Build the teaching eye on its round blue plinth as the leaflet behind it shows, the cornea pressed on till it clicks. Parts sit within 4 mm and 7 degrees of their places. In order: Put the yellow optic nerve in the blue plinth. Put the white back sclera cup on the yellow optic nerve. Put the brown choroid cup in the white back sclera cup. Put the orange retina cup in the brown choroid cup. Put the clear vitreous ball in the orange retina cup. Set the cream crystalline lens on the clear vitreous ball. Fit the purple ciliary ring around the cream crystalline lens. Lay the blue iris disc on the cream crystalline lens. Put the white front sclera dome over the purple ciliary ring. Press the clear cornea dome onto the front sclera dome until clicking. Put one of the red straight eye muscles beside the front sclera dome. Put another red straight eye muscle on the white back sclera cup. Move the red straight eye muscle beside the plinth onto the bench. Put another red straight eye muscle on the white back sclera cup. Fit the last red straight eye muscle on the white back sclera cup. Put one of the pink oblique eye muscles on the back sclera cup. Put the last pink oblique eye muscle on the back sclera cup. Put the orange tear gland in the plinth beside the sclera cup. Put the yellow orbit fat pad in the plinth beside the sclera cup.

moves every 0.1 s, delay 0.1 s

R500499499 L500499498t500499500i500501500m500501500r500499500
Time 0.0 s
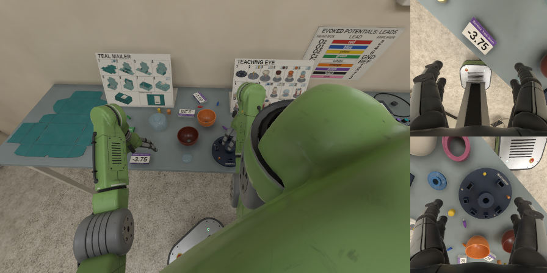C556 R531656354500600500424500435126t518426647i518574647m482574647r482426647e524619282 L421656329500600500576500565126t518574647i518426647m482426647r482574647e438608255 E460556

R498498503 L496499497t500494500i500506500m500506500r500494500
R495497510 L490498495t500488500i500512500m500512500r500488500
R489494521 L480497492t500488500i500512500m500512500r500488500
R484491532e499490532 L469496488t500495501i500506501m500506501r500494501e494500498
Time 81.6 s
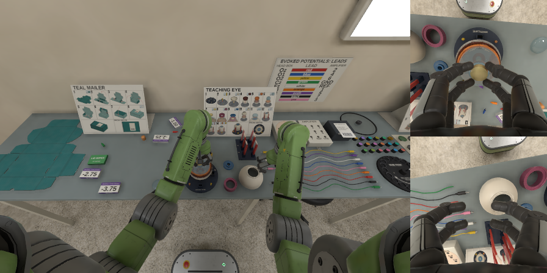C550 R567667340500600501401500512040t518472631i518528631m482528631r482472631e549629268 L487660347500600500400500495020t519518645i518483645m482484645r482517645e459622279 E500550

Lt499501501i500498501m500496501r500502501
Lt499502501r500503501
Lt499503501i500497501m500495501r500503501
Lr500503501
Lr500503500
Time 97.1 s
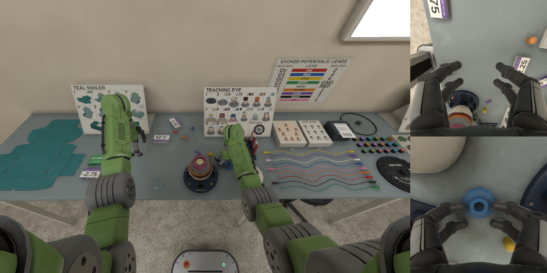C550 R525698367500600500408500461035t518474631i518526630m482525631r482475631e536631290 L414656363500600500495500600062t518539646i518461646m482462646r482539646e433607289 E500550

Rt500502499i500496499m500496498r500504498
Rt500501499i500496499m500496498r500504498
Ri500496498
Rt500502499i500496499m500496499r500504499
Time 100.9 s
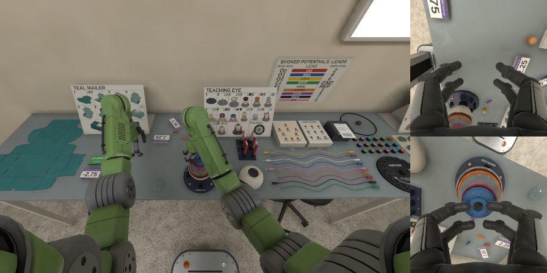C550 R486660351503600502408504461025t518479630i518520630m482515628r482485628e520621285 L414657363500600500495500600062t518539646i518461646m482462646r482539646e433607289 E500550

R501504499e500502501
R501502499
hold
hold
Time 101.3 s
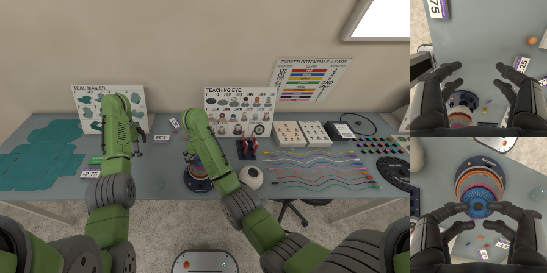C550 R486661351503600502408504461026t518478631i518521630m482515628r482485628e520622285 L414656363500600500495500600062t518539646i518461646m482462646r482539646e433607289 E500550

Rt500503499i500496499
Rt500501500i500498500
Rt500499500i500501500m500501500r500499500
Rt500499500m500502500r500498500
Rt500498500i500502500m500503500r500497500
Rt500497500i500503500m500503500r500497500
Rt500495500i500506501m500507501r500493501
Rt500497500i500506501m500507502r500493502
Ri500506501m500506502r500493502
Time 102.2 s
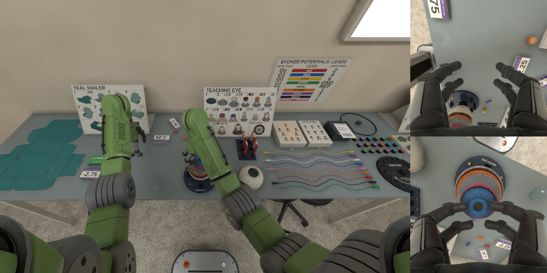C550 R486661351503600502408504461033t518475631i518524630m482520629r482480629e520622285 L414656363500600500495500600062t518539646i518461646m482462646r482539646e433607289 E500550

Ri500505501m500504502
Rt500501500
hold
Rm500501500
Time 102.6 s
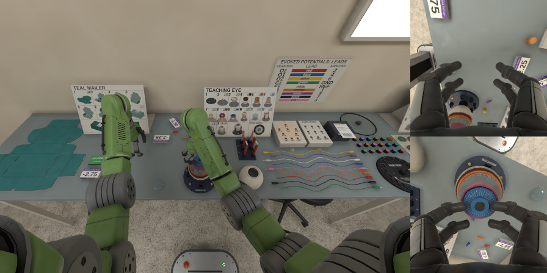C550 R486660351503600502408503461037t518475631i518528630m482525631r482475630e520622285 L414656363500600500495500600062t518539646i518461646m482462646r482539646e433607289 E500550

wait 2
R501493498
R502485498
R505479498i500498500
R510479498500499500500i500497500
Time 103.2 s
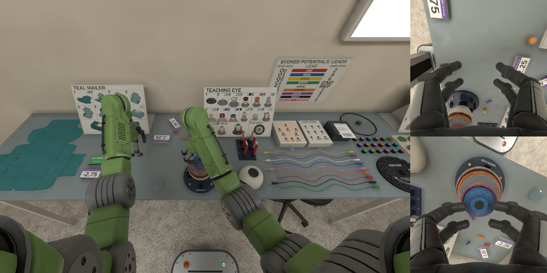C550 R486658351503600503408504461038t518475631i518529631m482525631r482475630e520620285 L414656363500600500495500600062t518539646i518461646m482462646r482539646e433607289 E500550

R516483497499497500500i500496500
R521488495499495500500
R524493495499493500500
R525496495500492500500
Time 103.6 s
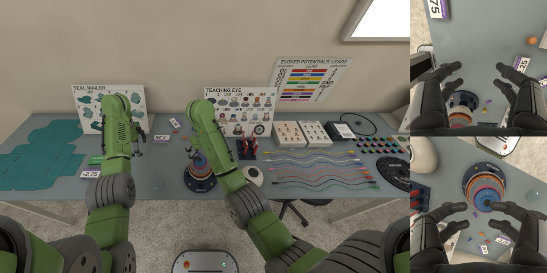C550 R493650350502600502410503456035t518475631i518526631m482525631r482475630e524615283 L414656363500600500495500600062t518539646i518461646m482462646r482539646e433607289 E500550

R525498495500492500500
R524499495499493500500
R524500495499493500500
R525501496499493500500t500497500i500503500m500503500r500497500
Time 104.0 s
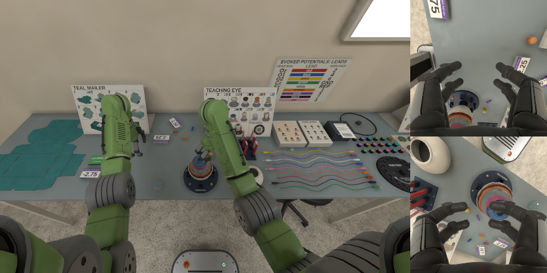C550 R504650348501600502416502446034t518475631i518525631m482525631r482475630e530615279 L414656363500600500495500600062t518539646i518461646m482462646r482539646e433607289 E500550

R525503496499493500500t500492502i500509502m500509502r500491503
R524504495500493500500t500489507i500514510m500514510r500486510
R524504495500493500500t500484515i500517515m500517515r500483516
R525505496499493499500t500481514i500514512m500514512r500486512
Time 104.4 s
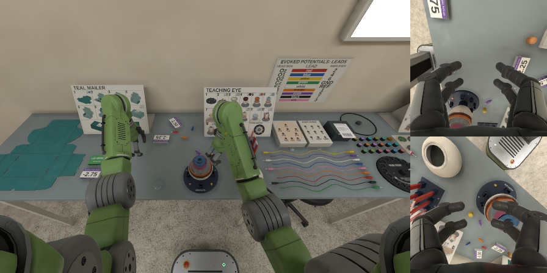C550 R513651347501600501422501438048t518468633i518532634m482533634r482468634e533615277 L414656363500600500495500600062t518539646i518461646m482462646r482539646e433607289 E500550

R524506496499493499500t500480509i500518507m500517507r500482507
R523506496500493500500t500481502i500518502m500518502r500482502
R524506496500493500500t500483500i500520501m500520501r500480501
R524507497500493500500t500482499i500519500m500520500r500481500
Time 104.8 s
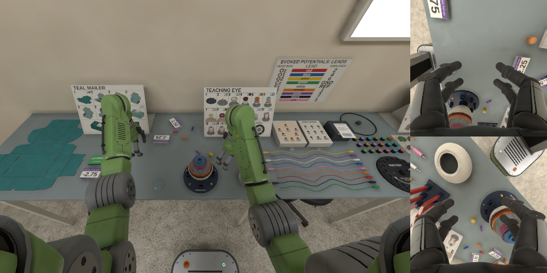C550 R523653346501600501429501430094t518445648i518554647m482554647r482446647e537616274 L414656363500600500495500600062t518539646i518461646m482462646r482539646e433607289 E500550

R523507496500493500500t500489500i500514500m500514500r500486500
R523507496500493500500t500493500
R523508496500493500500
R523508497500493500500
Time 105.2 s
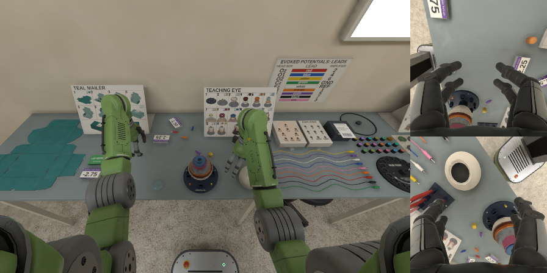C550 R535657345500600501438501422126t518427647i518574647m482574646r482426647e541618270 L414656363500600500495500600062t518539646i518461646m482462646r482539646e433607289 E500550

R523508496499493500500
R523508496499493500500
R523509497500493500500
R522511497500493500500
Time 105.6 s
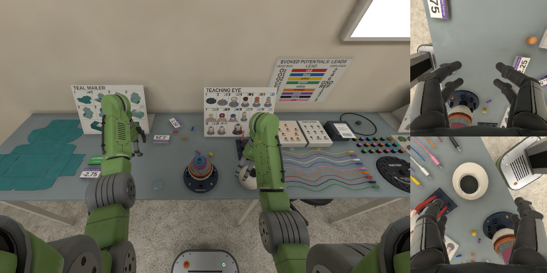C550 R544661343500600500447499415126t518426647i518574647m482574647r482426647e544620269 L414656363500600500495500600062t518539646i518461646m482462646r482539646e433607289 E500550

R521512496500494499500
R520513496500495499500
R517515497
R514516498501499500500
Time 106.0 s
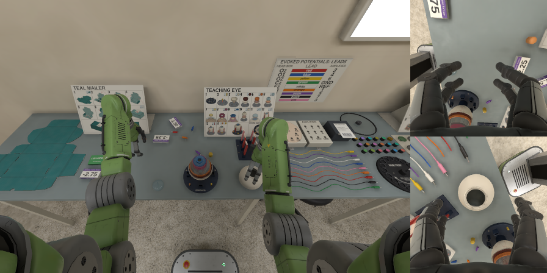C550 R553667342500600499454499411126t518426647i518574647m482574647r482426647e546622268 L414656363500600500495500600062t518539646i518461646m482462646r482539646e433607289 E500550

R509515498
R504512498
R501507499
R501503499
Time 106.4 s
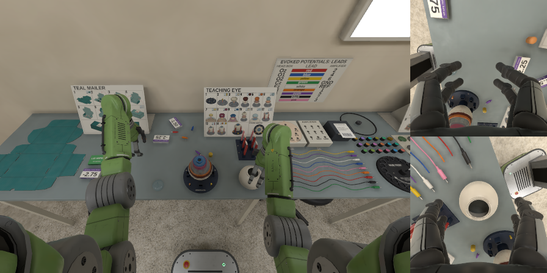C550 R556673342500600500455500411126t518426647i518574647m482574647r482426647e546625267 L414656363500600500495500600062t518539646i518461646m482462646r482539646e432607289 E500550

hold
hold
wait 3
R499500499
hold
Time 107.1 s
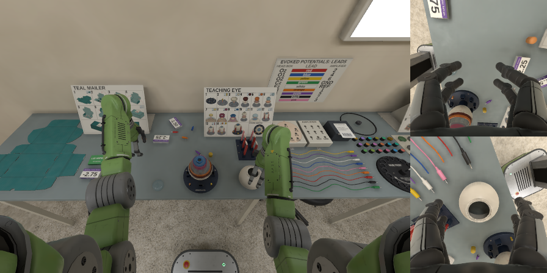C550 R557674342500600500455500411126t518426647i518574647m482574647r482426647e546625267 L414656363500600500495500600062t518539646i518461646m482462646r482539646e432607289 E500550

hold
hold
R495503502
R491508504
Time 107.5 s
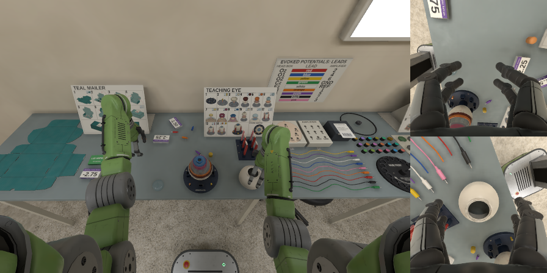C550 R555674343500600500455500411126t518426647i518574647m482574647r482426647e546626267 L414656363500600500495500600062t518539646i518461646m482462646r482539646e432607290 E500550

R491516503
R494524502
R497529500e499516500
R499530499t500502500i500497500m500497500r500503500
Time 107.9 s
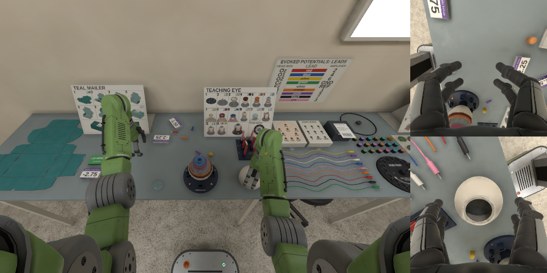C550 R553683344500600499455500411126t518426647i518574647m482574647r482426647e546629268 L414655363500600500495500600062t518539646i518461646m482462646r482539646e433606289 E500550

R500526499t500505500i500495500m500495500r500505500
R500519499m500495500
R500512498t500504500i500496500m500496500r500504500
R500505499t500501501i500498501m500497501r500502501
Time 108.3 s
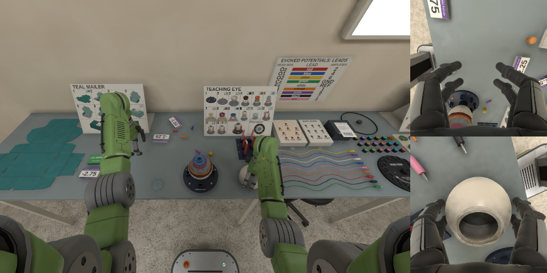C550 R552692344500600500455500411121t518432647i518569647m482568647r482431647e545632267 L414655363500600500495500600062t518539646i518461646m482462646r482539646e432606289 E500550

Rt500505501i500491502m500491502r500508502
Rt500500499i500501500m500501500r500499500
R501499499t500502500i500496501m500496501r500504501
Rt500504501i500492501m500492501r500509501
Rt500509502i500485502m500485502r500515502
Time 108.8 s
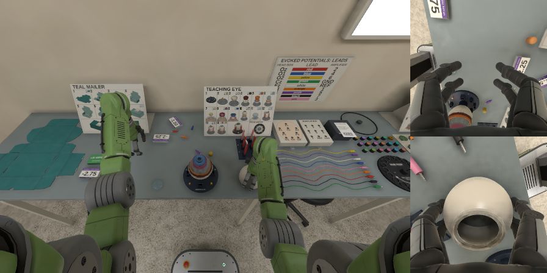C550 R553692344500600500455500411115t518434647i518565648m482565648r482435648e545632267 L414655363500600500495500600062t518539646i518461646m482462646r482539646e433606290 E500550

hold
Rt500508501m500487501r500513501
hold
Ri500489501
R500498499r500513502
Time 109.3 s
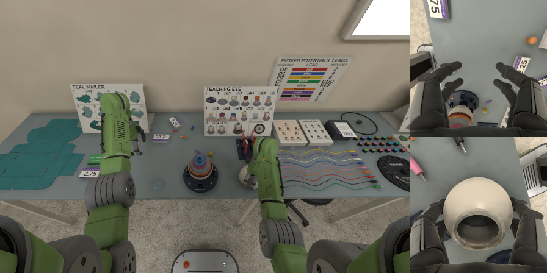C550 R553692344500600500455500411109t518436648i518561648m482562648r482438648e545632267 L414655363500600500495500600062t518539646i518461646m482462646r482539646e432606290 E500550

R500492499m500487502
R499483499
R493472499
R486464500
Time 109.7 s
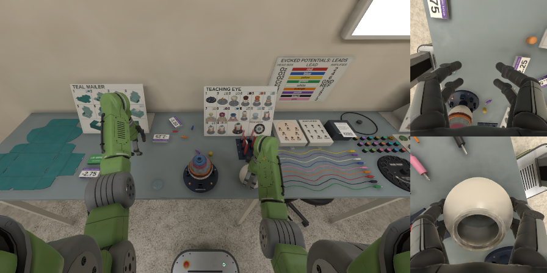C550 R552687344500600500455500411109t518436648i518561648m482562648r482438648e545630267 L414655363500600500495500600062t518539646i518461646m482462646r482539646e432606289 E500550

R477461500
R468460501
R463462501 L500499499
R461463501
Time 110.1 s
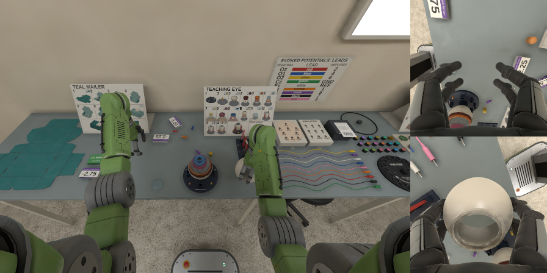C550 R541670345500600501455501411109t518436648i518561648m482562648r482437648e542624269 L414655363500600500495500600062t518539646i518461646m482462646r482539646e432606290 E500550

R460464501
R459465501
R459467501
R458468501
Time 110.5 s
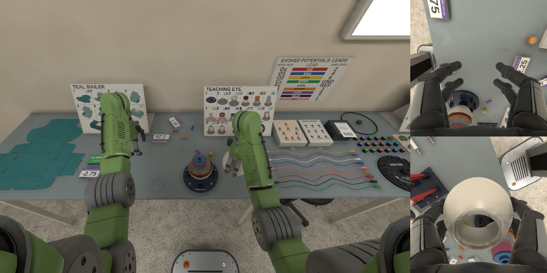C550 R523655345500600500455500411109t518436648i518561648m482562648r482437648e536615273 L414654363500600500495500600062t518539646i518461646m482462646r482539646e433606290 E500550

R456472501
R453477501
R452483501
R453490501
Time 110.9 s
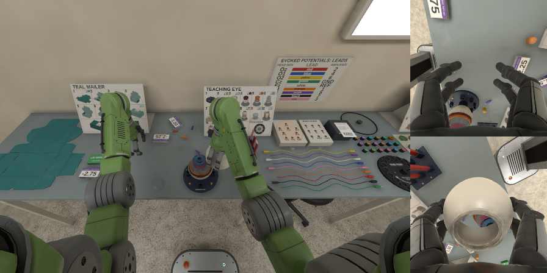C550 R503644346501600500455500411109t518436648i518561648m482562648r482437648e528608279 L414654363500600500495500600062t518539646i518461646m482462646r482539646e433606290 E500550

R462499500
R473507500
R486511499
R496511499
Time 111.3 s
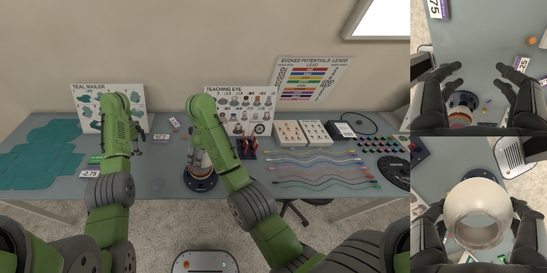C550 R488645347501600500455500411109t518436648i518561648m482562648r482438648e522609283 L414655363500600500495500600062t518539646i518461646m482462646r482539646e433606289 E500550

R501507499
hold
R501500498
hold
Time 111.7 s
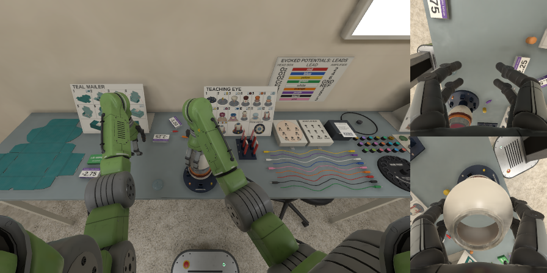C550 R487648347500600500455500411109t518436648i518561648m482562648r482438648e522611283 L414654363500600500495500600062t518539646i518461646m482462646r482539646e433606289 E500550

hold
hold
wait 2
R502499499
R503499499
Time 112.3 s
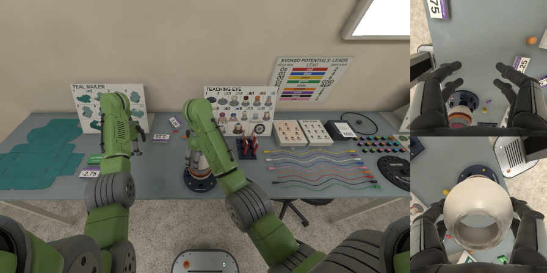C550 R487648347500600500455500411109t518436648i518561648m482562648r482438648e522611282 L414655363500600500495500600062t518539646i518461646m482462646r482539646e433606289 E500550

hold
hold
hold
R501504499
R500511499
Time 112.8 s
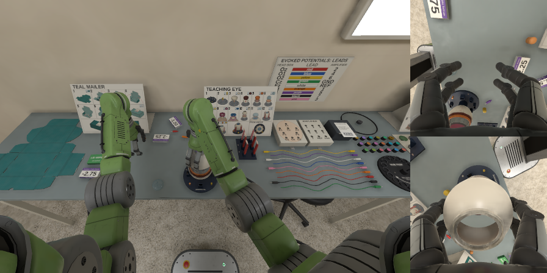C550 R488648347500600500455500411109t518436648i518561648m482562648r482437648e522611282 L414655363500600500495500600062t518539646i518461646m482462646r482539646e433606289 E500550

R500518498e501509499
R500523498
R500525498
R501524499
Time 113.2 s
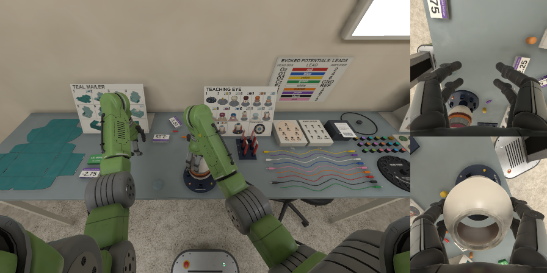C550 R488657347500600500455500411109t518436648i518561648m482562648r482437648e523618281 L414655363500600500495500600062t518539646i518461646m482462646r482539646e433606289 E500550

R501519499
R501514499
R501509499
R501506499
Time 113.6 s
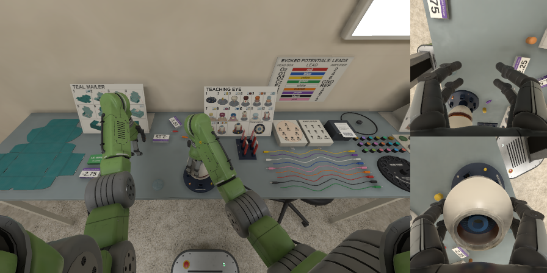C550 R487665347500600500455500411109t518436648i518561648m482562648r482438648e523622281 L414655363500600500495500600062t518539646i518461646m482462646r482539646e433606289 E500550

R501504499
R501504498
R501504498
R501504499t500507501r500515502
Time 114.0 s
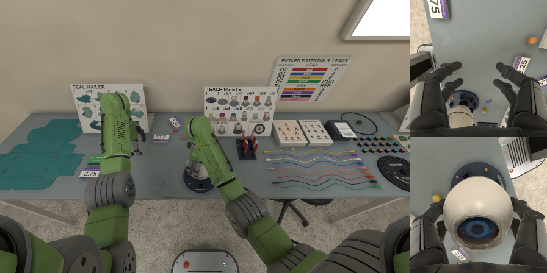C550 R487667347500600500455500411109t518436647i518561648m482562648r482437648e523623280 L414655363500600500495500600062t518539646i518461646m482462646r482539646e433606290 E500550

hold
hold
hold
R501493498
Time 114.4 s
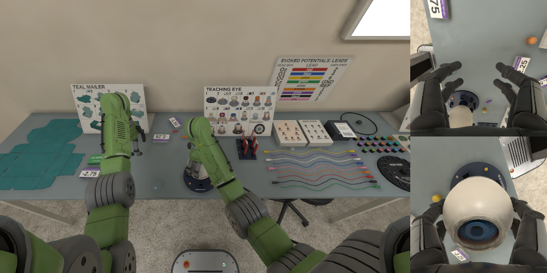C550 R487668347500600500455501411109t519436647i518561648m482562648r482438648e523623281 L414655364500600500495500600062t518539646i518461646m482462646r482539646e433606290 E500550

R501483498
R501472499
R501465499
R501467499
